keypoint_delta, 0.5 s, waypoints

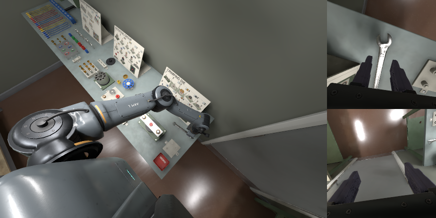R 495 320 -273, 0 100 0, -71 0 71, 94. L 211 866 137, 0 100 0, -60 0 -80, 39. Base. Head 45 69. Camera 931, 0 93 36, 100 0 0

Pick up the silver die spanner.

R500500500 L475549518505500505495500495 B500500500 E499500
